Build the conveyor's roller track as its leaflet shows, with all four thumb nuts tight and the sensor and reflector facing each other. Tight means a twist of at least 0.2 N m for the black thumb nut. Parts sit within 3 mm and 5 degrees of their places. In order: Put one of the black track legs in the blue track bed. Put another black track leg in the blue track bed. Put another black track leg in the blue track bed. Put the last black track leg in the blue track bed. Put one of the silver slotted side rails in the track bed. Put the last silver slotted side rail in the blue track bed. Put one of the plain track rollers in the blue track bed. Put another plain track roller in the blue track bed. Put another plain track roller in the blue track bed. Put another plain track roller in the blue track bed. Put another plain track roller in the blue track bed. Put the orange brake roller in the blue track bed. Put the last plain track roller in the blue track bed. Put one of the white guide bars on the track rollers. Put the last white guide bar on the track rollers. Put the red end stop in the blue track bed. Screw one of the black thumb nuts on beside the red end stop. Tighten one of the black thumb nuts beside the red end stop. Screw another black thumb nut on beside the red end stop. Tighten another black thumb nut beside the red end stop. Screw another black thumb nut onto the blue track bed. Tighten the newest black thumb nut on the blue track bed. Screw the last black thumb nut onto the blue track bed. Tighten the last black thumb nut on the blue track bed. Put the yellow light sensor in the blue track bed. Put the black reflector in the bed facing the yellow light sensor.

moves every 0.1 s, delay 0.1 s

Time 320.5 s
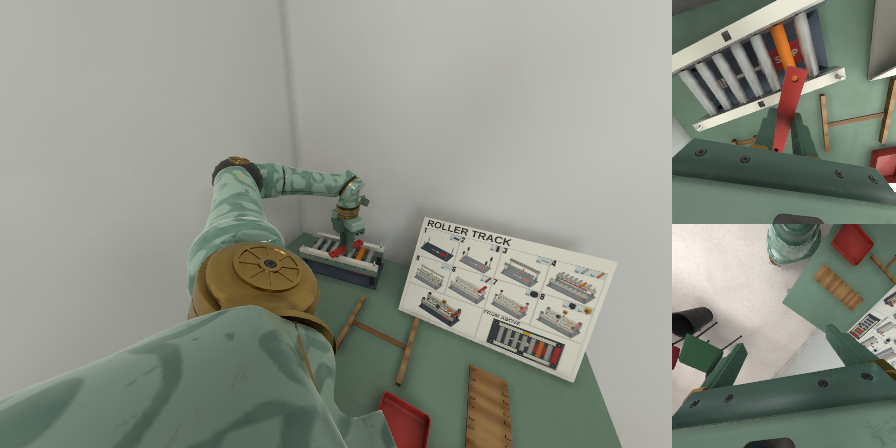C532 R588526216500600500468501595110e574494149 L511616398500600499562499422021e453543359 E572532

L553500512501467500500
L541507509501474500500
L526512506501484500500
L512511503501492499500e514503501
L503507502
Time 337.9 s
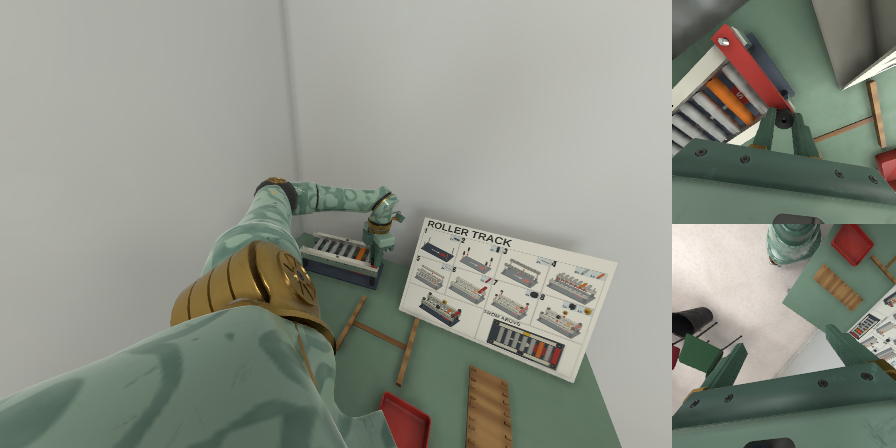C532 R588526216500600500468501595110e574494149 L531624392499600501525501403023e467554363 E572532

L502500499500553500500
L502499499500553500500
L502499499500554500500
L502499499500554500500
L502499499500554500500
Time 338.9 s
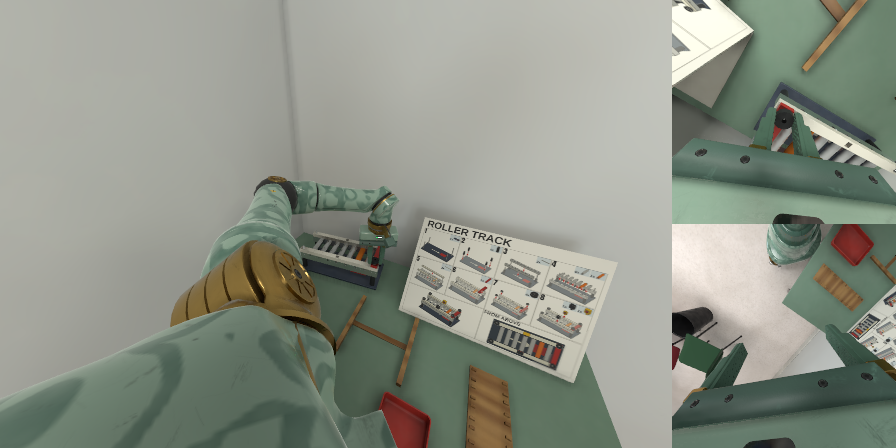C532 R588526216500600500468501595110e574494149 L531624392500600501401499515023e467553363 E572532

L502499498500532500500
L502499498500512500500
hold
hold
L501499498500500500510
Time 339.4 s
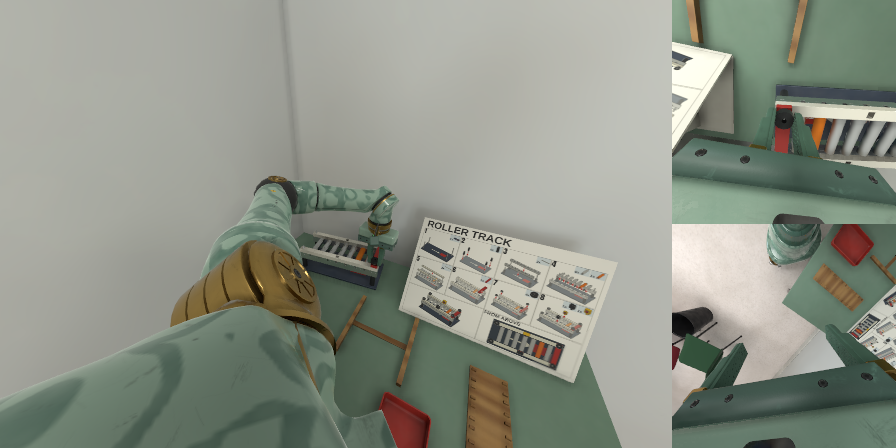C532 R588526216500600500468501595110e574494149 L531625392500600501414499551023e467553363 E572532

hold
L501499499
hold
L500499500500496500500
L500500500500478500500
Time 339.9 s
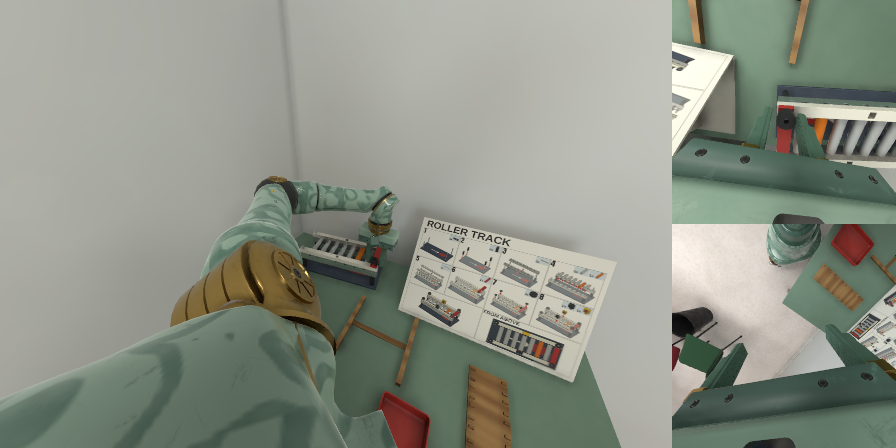C532 R588527216500600500468500595110e574494149 L531624392500600501414499551033e467553363 E572532

L500500500500459500500
L499499500500449500500
L499499500500447500500
L499499500500447500500
L500500500500447499500
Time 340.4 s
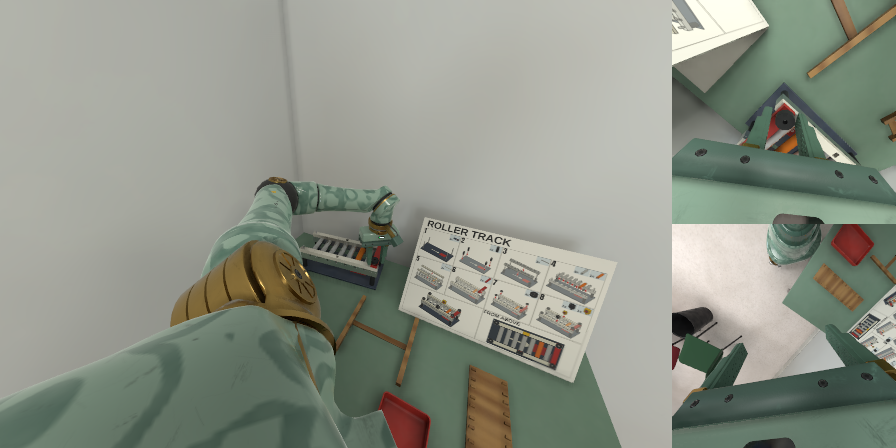C532 R588526216500600500468500595110e574494149 L531624392499600500404499474033e467554363 E572532

L500500500500447499500
L500499499500447500500
L500499499500448500500
L499500500500448500500
L499500500500447500500
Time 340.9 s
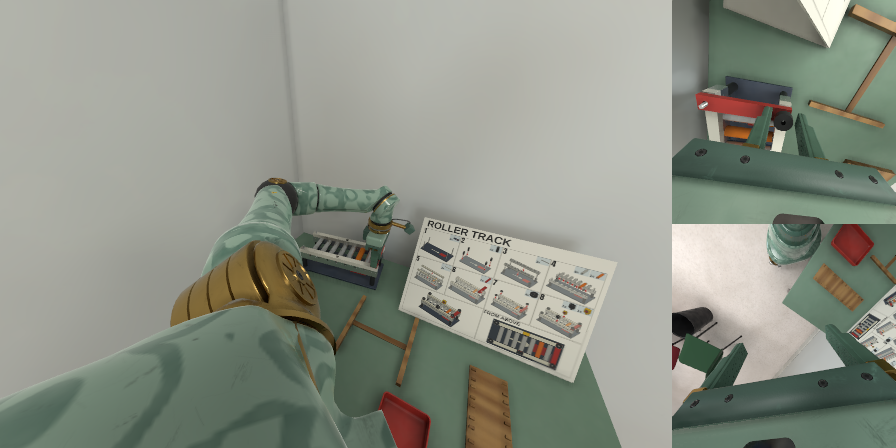C532 R588527216500600500468500595110e574494149 L531624392500600500468500405033e467554363 E572532

L500499500500447500500
L500500500500447500500
L499500500501447500500
L500499500501447500500
L500499500500448500500
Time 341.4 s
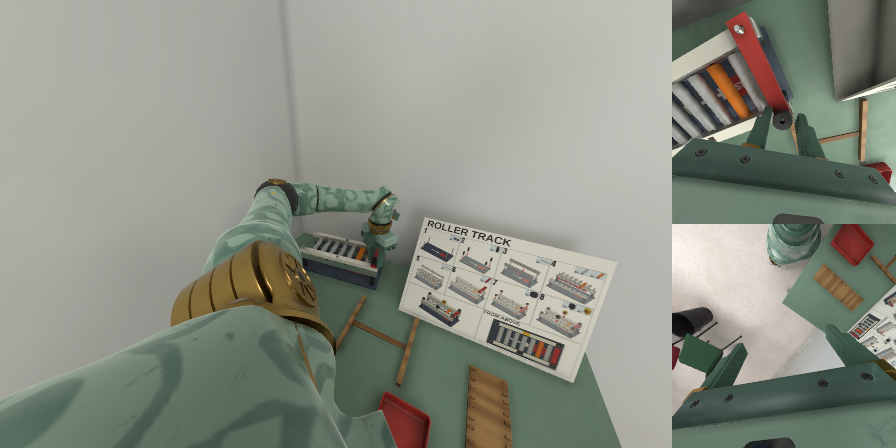C532 R588527216500600500468500595110e574494149 L531624392500600501561501421033e467555363 E572532

L500500499500448500500
L500500499500447500500
L499500500500447500500
L499499500500447500500
L500499499500447500500
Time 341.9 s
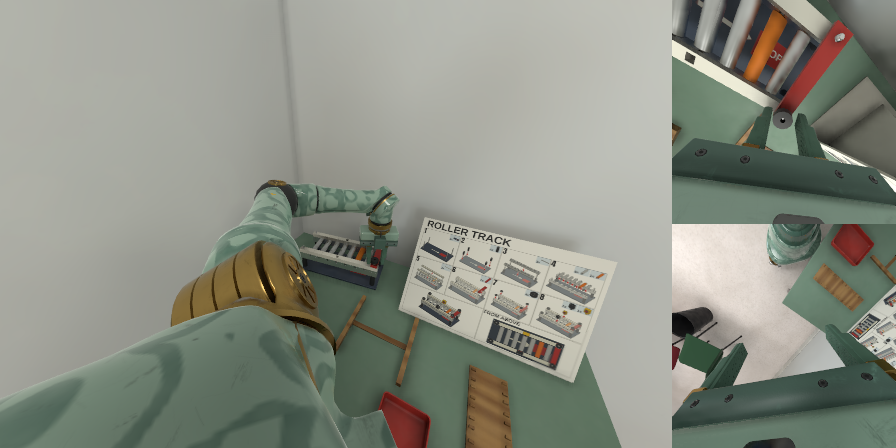C532 R588527216500600500468500595110e574494149 L531624392499600500600501507033e467555362 E572532

L500500499500447500500
L500500500500447500500e499496500
L499500500500448500500
L500499500500448500500
L499499500500447500500
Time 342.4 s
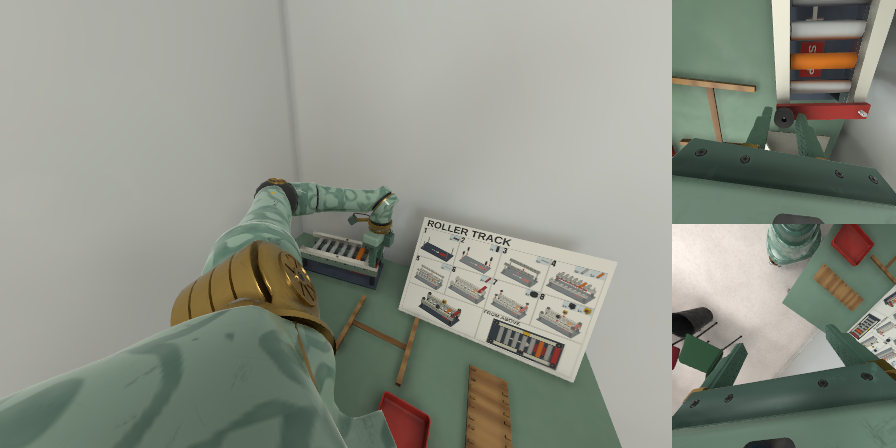C532 R588526216500600500468500595110e574494149 L531624392499600500550500587033e467555363 E572532

L499499500500447500500
L499500500500451500500
L500500500500469500500
L500500499500488500500
L500499499
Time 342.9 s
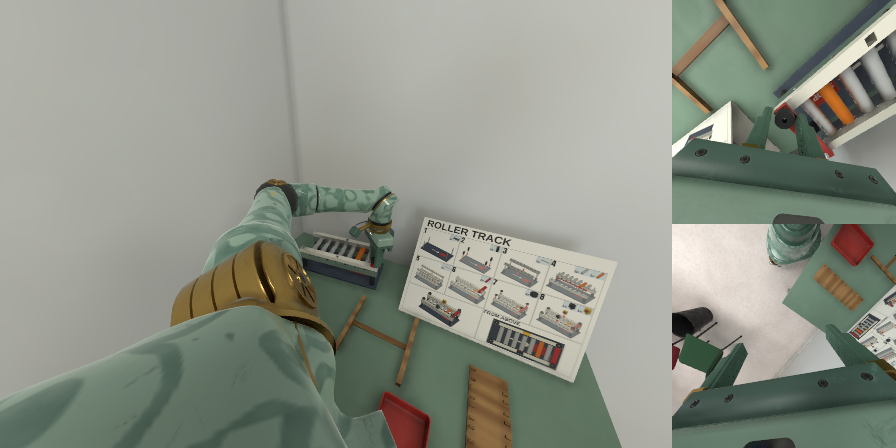C532 R588526216500600500468500595110e574494149 L531624392499600500476500597033e467555362 E572532

hold
hold
hold
L500500500500501500467
hold
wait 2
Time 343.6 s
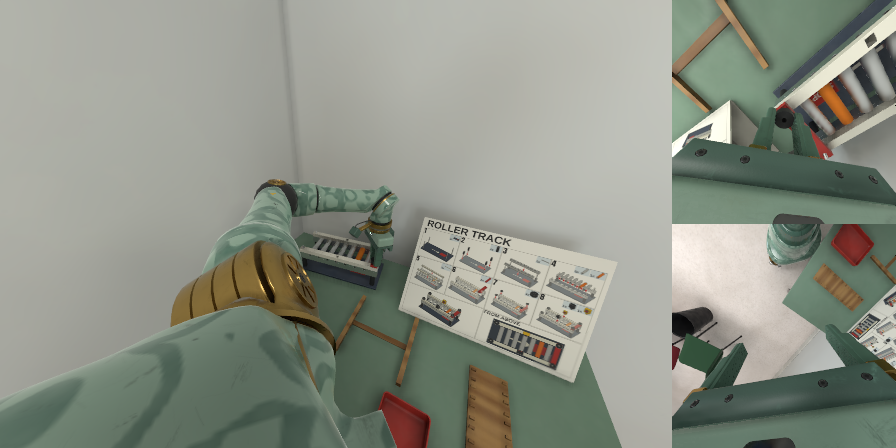C532 R588526216500600500468501595110e574494149 L531624392499600500476499597023e467555362 E572532

L500500499500511500500
L500500499500532500500
L500500499500548500500
L500500499500553500500
L500499499500553500500
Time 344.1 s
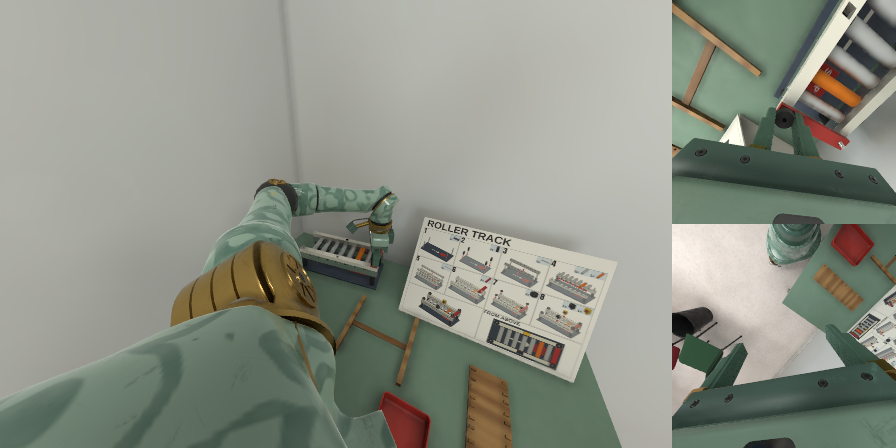C532 R588526216500600500468500595110e574494149 L531624392499600500516500599023e467555363 E572532

L500499500500553500500
L500499500500553500500
L500499500500553500500
L500499500500553500500
L501499500500553500500
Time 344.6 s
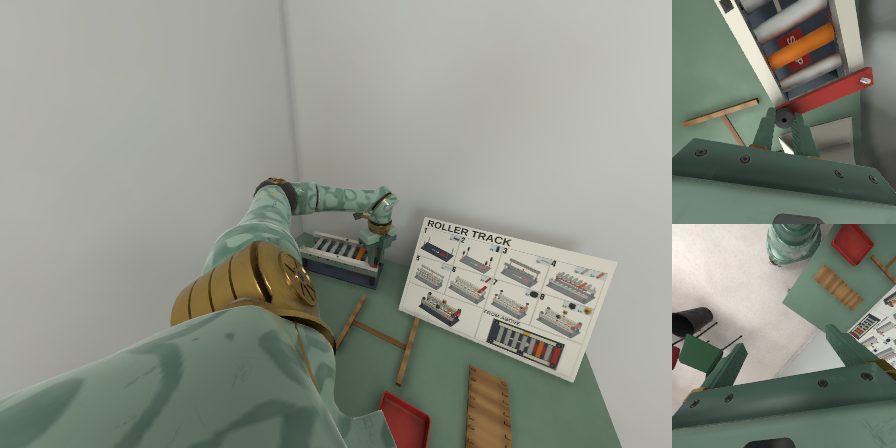C532 R588526216500600500468500595110e574494149 L531624392500600500591500541023e467554363 E572532

L501499500500554500500
L501499500500554500500
L501499500500553500500
L502499500500553500500
L502499500500553500500
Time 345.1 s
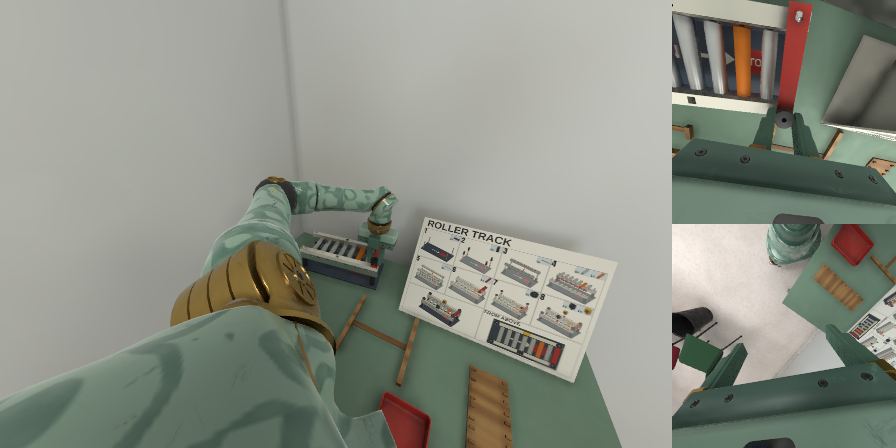C532 R588526216500600500468501595110e574494149 L531624391500600500584500446023e467554363 E572532

L502499500500553500500
L502499500500553500500
L503499500500554500500
L503499499500554500500
L503499499500553499500
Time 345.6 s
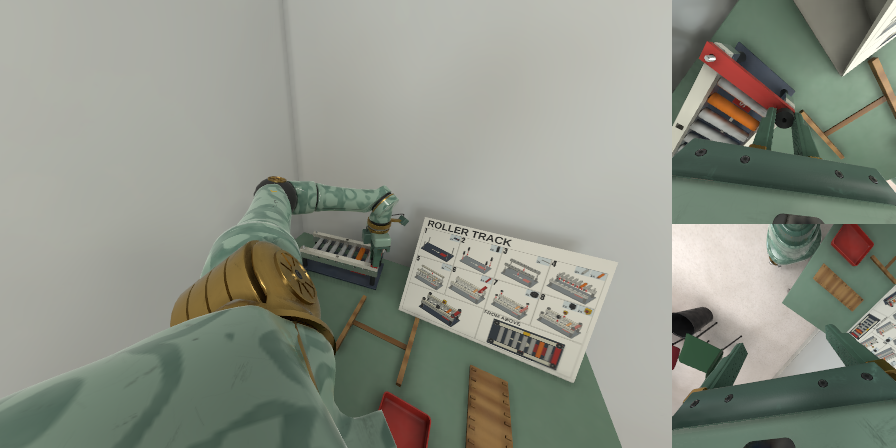C532 R588526216500600500468501595110e574494149 L530624392499600500502500400023e467554363 E572532

L503499499500553499500
L503499498500553499500
L503499498500553500500
L503499498499553500500
L503499498499554500500
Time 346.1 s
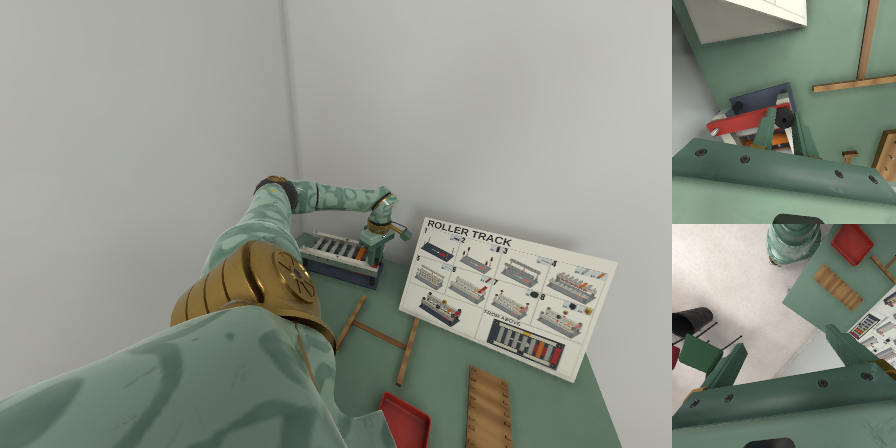C532 R588526216500600499468501595110e574494149 L531624392499600501418500443023e467553362 E572532

L502499498499554500500
L502499497499553500500
L502499497499553500500
L502498497499541500500
L501498498499521500500
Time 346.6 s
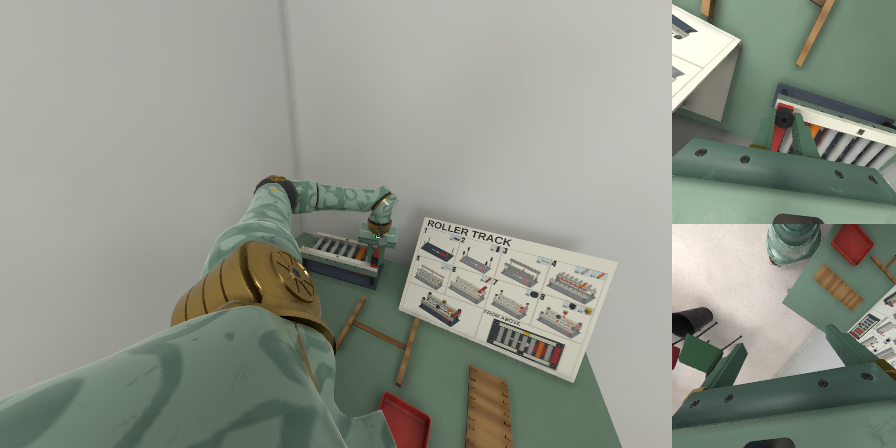C532 R588526216500600499468501595110e574494149 L531624392500600501407499538023e467553362 E572532

hold
hold
hold
L501498498500499500510
hold
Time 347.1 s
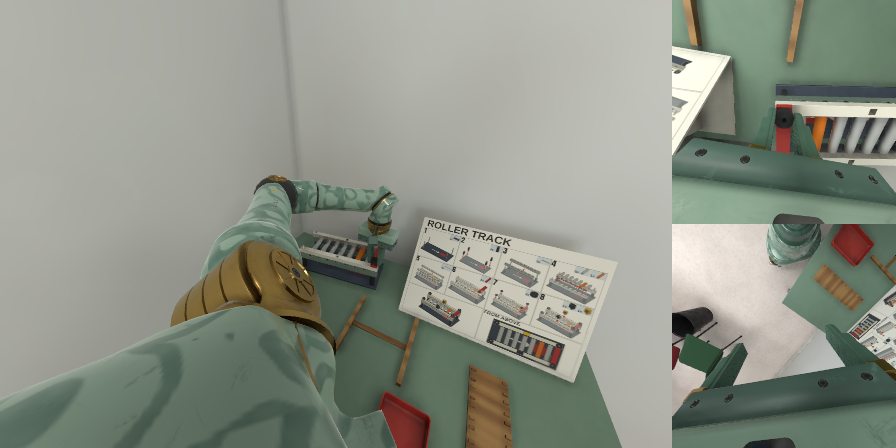C532 R588526216500600500468501595110e574494149 L531624392500600501416499554023e467553363 E572532

hold
L500500499
L500500500499488500500
L500500500500468500500
L499500500500453500500
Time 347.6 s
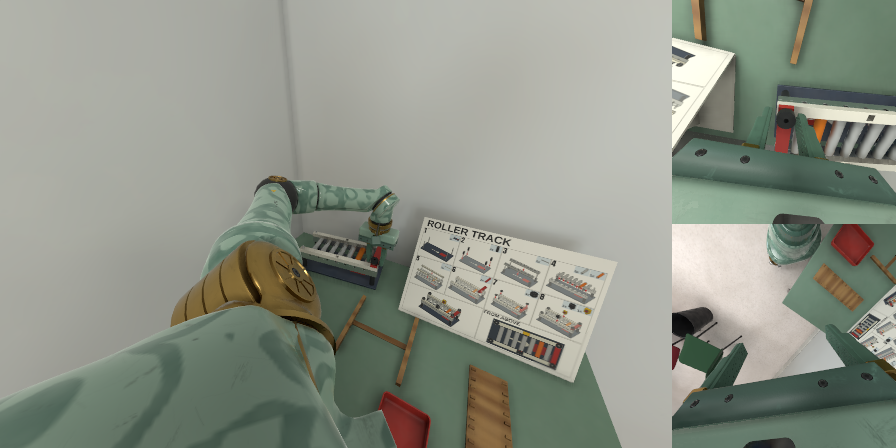C532 R588526216500600500468501595110e574494149 L531624392500600500409500542033e467553363 E572532

L499500499500448500500
L500499500500447500500
L500499500500447500500
L499500500500447500500
L499500499500447500500
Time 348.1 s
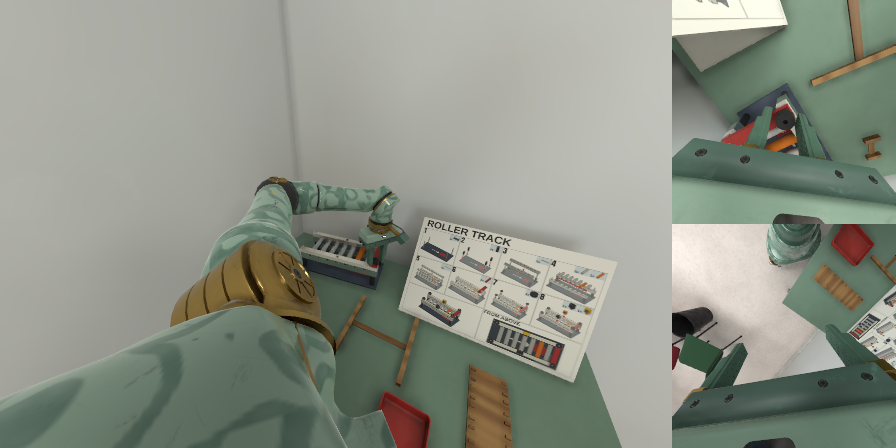C532 R588526216500600500468500595110e574494149 L531624392499600500414499450033e467554363 E572532

L500499500501447500500
L500499500501447500500
L500500500500447499500
L500500500500447499500
L499499500500447500500
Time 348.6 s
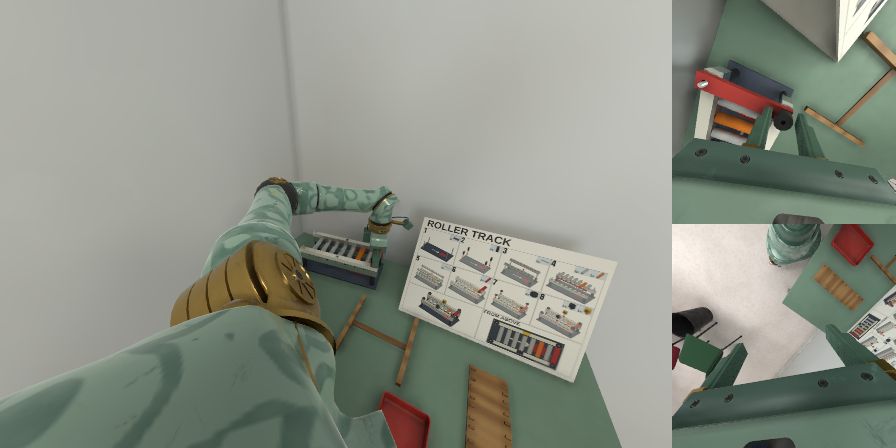C532 R588526216500600500468500595110e574494149 L531624392500600500494500400033e467554363 E572532

L499499499500447500500
L500499499500448500500
L500499500500448500500
L499500500500447500500
L499500500501447500500
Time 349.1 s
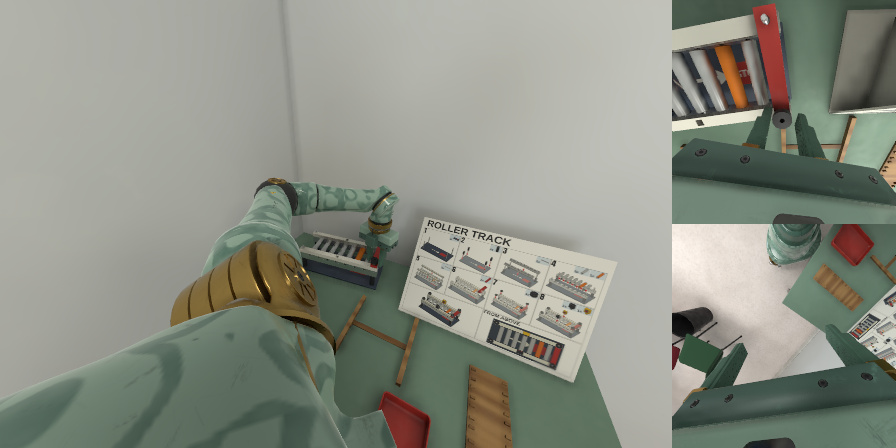C532 R588526216500600500468500595110e574494149 L531624392500600500580500439033e467554363 E572532

L500499500501447500500
L500500500500447500500
L500500499500447500500
L500500500500447500500
L499499500500448500500
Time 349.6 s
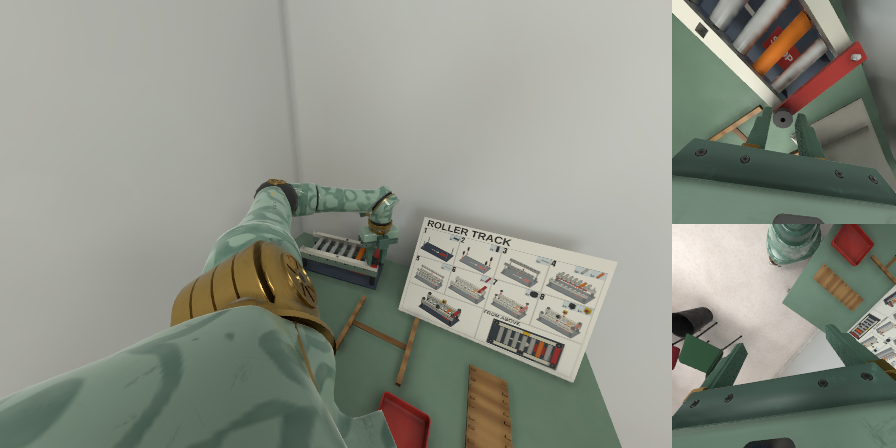C532 R588526216500600500468500595110e574494149 L531624392499600501594500533033e467555362 E572532

L499499499500448500500
L500500499500447500500
L500500500500447500500
L500500500500447500500
L499500500500447500500
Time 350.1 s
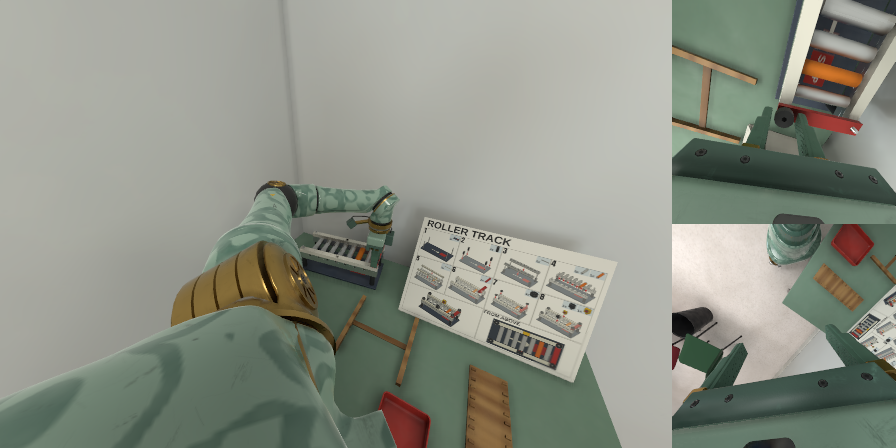C532 R588526216500600500468500595110e574494149 L531624392499600500525500597033e467556362 E572532

L500499500500459499500
L500499499500480500500
L500499499500495500500
hold
L499500500
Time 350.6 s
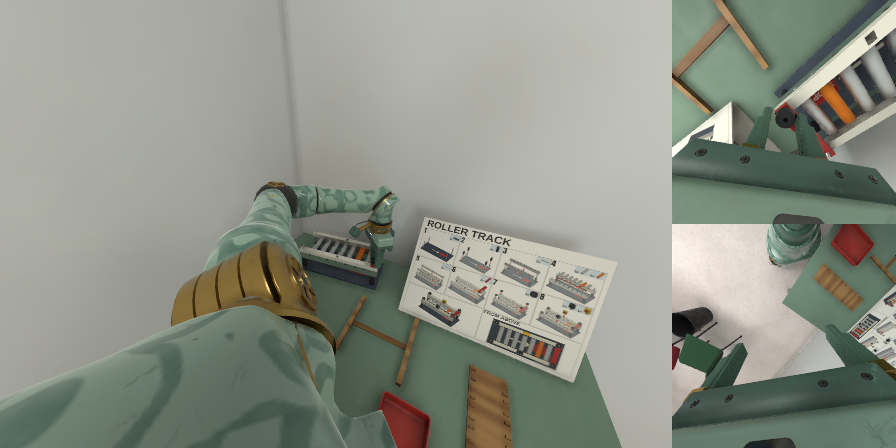C532 R588526216500600500468500595110e574494149 L531624392499600500478500598033e467556362 E572532

hold
hold
L500499500
L500499500500500500467
hold
hold
